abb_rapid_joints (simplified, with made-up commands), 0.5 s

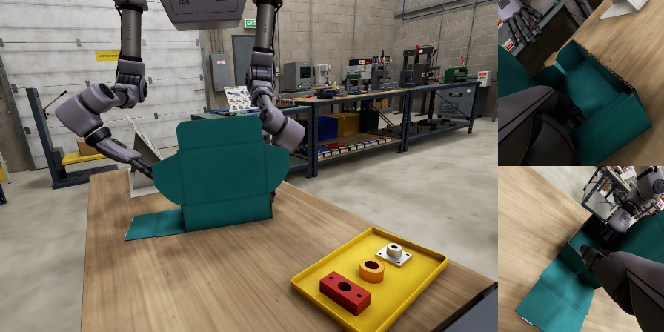R joints -7 11 99 42 -90 -95, 335 -252 122, 10 -9 -99, -9 99 -10, 29, tips 55 104 74, 30 143 97, 5 153 102, -20 144 98, -44 123 85. L joints -7 -9 81 28 -70 -96, 319 107 29, 7 3 -100, -11 99 2, 60, tips 15 -9 124, 24 -84 126, 5 -84 125, -14 -85 121, -36 -85 109. Torso joints 696. Base. Camera 1075 19 378, -95 8 -30, 11 99 -7
T_ROB_R: MoveAbsJ [-7.1,10.7,99.3,42.0,-89.6,-95.2], v10, fine, tool0;
T_ROB_R: g_MoveTo 29.1;
T_ROB_R: Set_thumb [55.4,104.2,74.0];
T_ROB_R: Set_index [30.3,143.3,96.9];
T_ROB_R: Set_middle [5.0,153.2,102.0];
T_ROB_R: Set_ring [-20.1,144.4,97.6];
T_ROB_R: Set_little [-44.5,122.9,84.6];
T_ROB_L: MoveAbsJ [-6.7,-9.1,80.8,28.2,-69.6,-95.7], v10, fine, tool0;
T_ROB_L: g_MoveTo 60.0;
T_ROB_L: Set_thumb [14.6,-9.3,124.1];
T_ROB_L: Set_index [23.9,-84.2,125.5];
T_ROB_L: Set_middle [5.0,-84.4,125.0];
T_ROB_L: Set_ring [-14.2,-84.8,121.2];
T_ROB_L: Set_little [-36.0,-84.8,109.1];
Set_torso [695.5];
Set_base [0.0,0.0,0.0];

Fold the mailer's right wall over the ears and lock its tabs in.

T_ROB_R: MoveAbsJ [-2.2,16.1,87.1,35.2,-87.3,-97.8], v300, fine, tool0;
T_ROB_R: g_MoveTo 29.2;
T_ROB_R: Set_thumb [55.5,104.1,73.9];
T_ROB_R: Set_index [30.2,143.6,96.5];
T_ROB_R: Set_middle [5.0,152.5,102.4];
T_ROB_R: Set_ring [-20.2,144.5,97.5];
T_ROB_R: Set_little [-44.2,123.9,84.0];
T_ROB_L: MoveAbsJ [-5.7,-9.1,77.6,28.5,-67.9,-97.0], v30, fine, tool0;
T_ROB_L: g_MoveTo 60.2;
T_ROB_L: Set_thumb [14.6,-9.4,124.1];
T_ROB_L: Set_index [23.9,-84.5,125.5];
T_ROB_L: Set_middle [5.0,-84.8,125.0];
T_ROB_L: Set_ring [-14.2,-84.9,121.2];
T_ROB_L: Set_little [-36.4,-84.7,109.1];
Set_base [0.0,-0.1,0.0];
